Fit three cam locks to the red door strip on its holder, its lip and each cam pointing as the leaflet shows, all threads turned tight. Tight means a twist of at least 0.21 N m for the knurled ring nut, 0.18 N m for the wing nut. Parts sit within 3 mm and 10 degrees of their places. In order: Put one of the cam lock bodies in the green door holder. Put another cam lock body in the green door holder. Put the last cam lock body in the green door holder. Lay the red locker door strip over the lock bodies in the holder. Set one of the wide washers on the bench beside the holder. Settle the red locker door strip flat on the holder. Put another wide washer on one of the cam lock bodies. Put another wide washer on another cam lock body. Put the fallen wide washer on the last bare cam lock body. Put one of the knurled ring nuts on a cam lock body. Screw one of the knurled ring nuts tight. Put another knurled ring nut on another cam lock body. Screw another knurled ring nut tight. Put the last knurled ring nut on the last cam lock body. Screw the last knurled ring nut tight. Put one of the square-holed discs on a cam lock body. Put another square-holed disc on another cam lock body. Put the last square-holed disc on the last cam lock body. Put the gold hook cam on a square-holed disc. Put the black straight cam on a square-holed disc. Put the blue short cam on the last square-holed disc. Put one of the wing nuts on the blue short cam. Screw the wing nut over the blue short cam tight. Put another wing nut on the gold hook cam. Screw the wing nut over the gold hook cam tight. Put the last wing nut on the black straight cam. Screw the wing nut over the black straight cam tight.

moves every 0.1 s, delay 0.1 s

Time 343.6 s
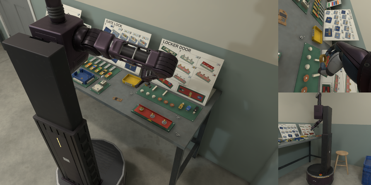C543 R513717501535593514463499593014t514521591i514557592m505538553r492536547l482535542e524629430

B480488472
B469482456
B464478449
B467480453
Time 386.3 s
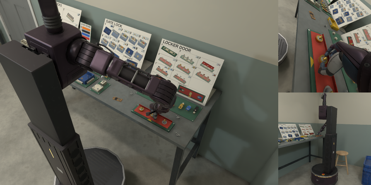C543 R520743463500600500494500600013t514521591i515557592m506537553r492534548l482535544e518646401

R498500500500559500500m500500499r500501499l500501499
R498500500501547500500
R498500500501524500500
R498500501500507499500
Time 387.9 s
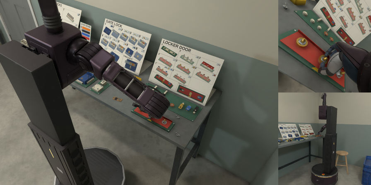C543 R519743462500600500554500584014t514521591i514557592m506538552r491536547l482536543e514651397

R499498502500454500500t500497500i500503500
R499499502500449500500t499497500
R500499502500453500500
R501499502500455500500t499500500i500501500m500500502r500499501l500499501
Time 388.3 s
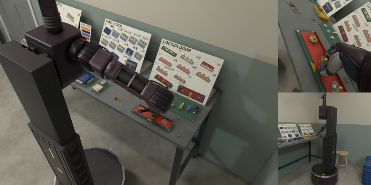C543 R519743463500600500494500600018t514518591i514560592m506538552r491536547l482536543e520645403

R501499501500450500500e514492533
R500499500500444500500r500500501
R499500500499441500500
R499500500499440500500
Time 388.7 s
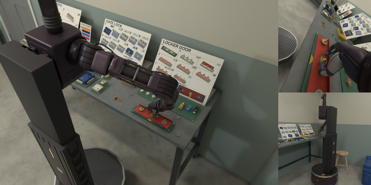C543 R519743463500600502429499570018t513518591i514560592m506538554r491535548l481535543e524643416

R499500500499440499500
R499500500499440499500t501500500m500499503r500499502l500500501
R499500500499440499500m500499505r501498503l501498503
R499500500499440499500m500499506r500499505l501499504e498502546
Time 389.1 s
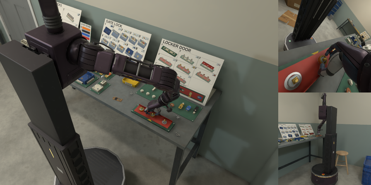C543 R519743463500600501400500495017t514518591i514560592m506537557r491534550l481534545e525646432

R499501500499442499500m500500505
R499501500499449499500r500500503l500500503
R499501500499469500500
Rr500500502
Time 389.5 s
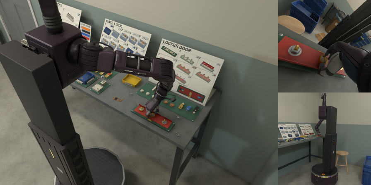C543 R519743463500600500424500435017t514519591i514560592m506536562r492534554l482533549e524646444

Rt499500500
Rl501500501
Rt499502500i500497500m500500501r500500501
R498501500499504500500t500505500i500495500
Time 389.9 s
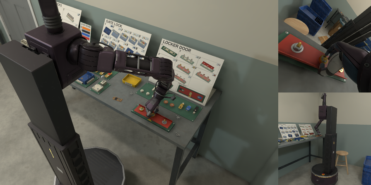C543 R519743463500600500425500434016t514519590i514560592m506537562r492534555l482533550e524646445

R498501500500509500500i500494499
R499500500500524500500t500501500i500499499
R500501501500542500500t501503499i501496498m500500499r500500499l500500499
R500501501500555500500m500500498r500500498l500500498
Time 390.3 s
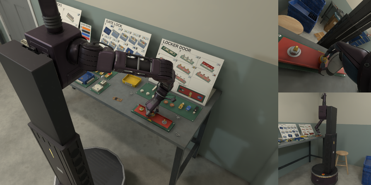C543 R519743463500600500408500460013t513521590i514557591m506537562r492534555l482533550e524646440

R500500500500559500500t502504499m500500497r500500497
R500500500500560500500t501504499i500496499m500500497l500500498
R500500500500560500500r500500498
R500500500500560500500m500500498r500501498
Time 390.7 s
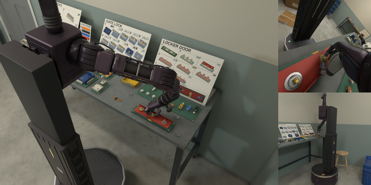C543 R519743463500600500408500539013t514521590i514557591m506537559r492534553l482533547e525645424

R499500500501560500500
R499500500501561500500
R499500500501560500500t502505499i501495499m500500499r500500499l500501499
R498500501500555500500t502506498
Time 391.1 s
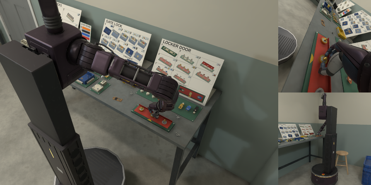C543 R520743463500600501465499594013t513521590i514557591m506537558r492535551l482533547e522644408

R498501500499549500500
R498501500499545500500t502507497i501494498m500500498r500501499l500500499
R498501500500548500500
R498501501501552500500t503509497i501492497r500501498l500500498e482522485
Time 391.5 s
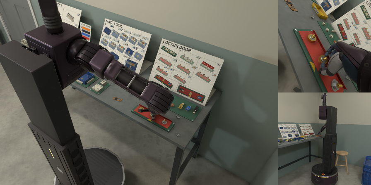C543 R520743462500600499530501595013t513521590i515557591m506537556r492535550l482534546e515649397

R498500501501538500500m500501498
R499500502501518500500
R499501502
R499501502500501499500
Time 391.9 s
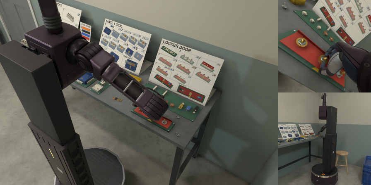C543 R519743462500600501560500580013t513521590i514557592m506538554r492536549l482534544e512653395

Rt503510496i502490496m500500499r500500499l500501499
hold
hold
R499499502500496500500t502506498i501494498
R499498502500490500500t500501500i500499500
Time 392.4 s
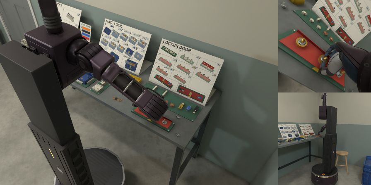C543 R520743462500600500559499581013t513521590i515557592m506538553r492536548l481535543e512653395

R499498503500473500500t499498500i499502500m500500501r500500501l500499501
R499499503499458500500t499496500i500504500
R500500502499455500500i500504500
R501499502500460500500
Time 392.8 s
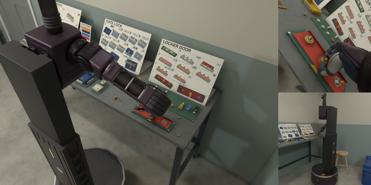C543 R519743463500600500516500599018t513518590i514560592m506538554r492536549l481534544e516648398

R501499502501462500500m500499503r500500502l500500501
R500498501501457500500t501500500m500500505l500500503e516487531
R500499500499450500500m500500505
R499500499498446500500m500500503r500500502
